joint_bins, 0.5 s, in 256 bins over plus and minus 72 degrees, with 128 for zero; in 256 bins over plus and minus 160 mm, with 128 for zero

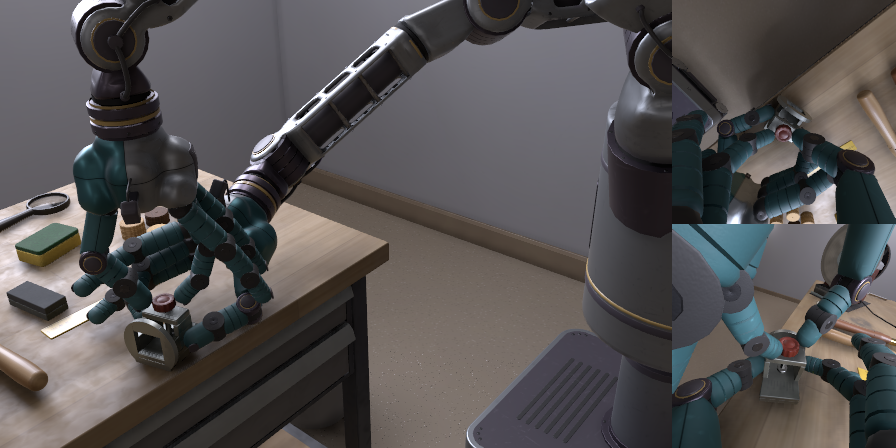R joints -46 100 11 42 70 38 -40, 446 828 838, -25 90 -34, 92 33 19, 56, tips 0 -45 223, 37 124 232, 0 39 224, -37 124 232. L joints 28 33 -40 81 13 55 167, 446 829 900, 0 0 -100, 61 79 -1, 28, tips 0 28 231, 37 -136 227, 0 -29 234, -37 -135 228. Torso joints 29. Camera -296 1253 1423, 61 -64 -47, -74 -67 -5

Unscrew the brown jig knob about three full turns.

128 128 128 128 128 128 128 51 128 128 128 128 128 128 128 128 128 128 128 128 141 123 150 128 111 127 52 38 128 128 128 128 128 128 128 127 128 128 128 128 127
